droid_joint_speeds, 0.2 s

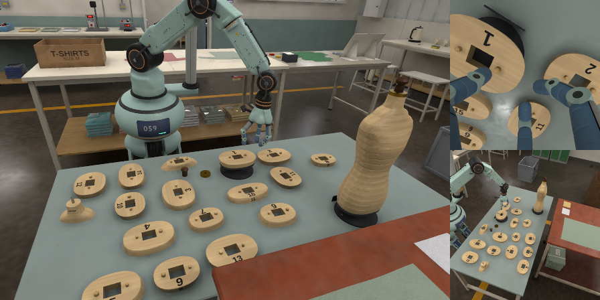R joints -48 43 94 -13 42 -32, 341 387 119, 0 -8 -100, 0 100 -8, 48, tips 0 -54 147, 18 10 146, -18 10 146. Torso joints 275. Base. Camera 1237 -63 635, -82 29 -49, 31 95 3

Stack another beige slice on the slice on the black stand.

[-0.18, 0.04, 0.05, -0.11, -0.14, -1.04, 0.66, 0.000, 0.000, 0.000, 0.000, 0.000, 0.000, 0.000, 0.000, 0.000, 0.000, 0.000, 0.000, 0.00]
